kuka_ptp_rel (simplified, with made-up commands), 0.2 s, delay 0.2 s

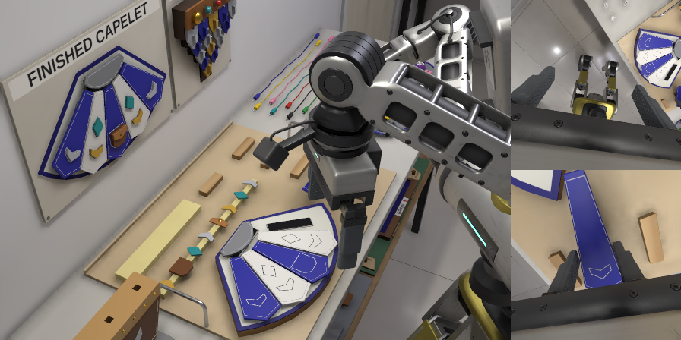R joints 53 125 -79 126 -83 63 -37, 183 -487 891, -2 2 -100, 63 -78 -2, 49. L joints 157 10 -129 63 -25 107 -141, 393 95 1299, 0 0 -100, 0 -100 0, 110. Torso joints 384. Base. Camera 587 583 1800, -16 -76 -63, -98 21 0

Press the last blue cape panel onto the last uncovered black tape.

R: PTP_REL {A1 -1.15, A2 -9.92, A3 5.93, A4 0.74, A5 -1.85, A6 4.14, A7 23.57}
R: GRIP(44.7)
L: PTP_REL {A1 0.04, A2 0.03, A3 0.01, A4 0.07, A5 0.01, A6 -0.02, A7 0.02}
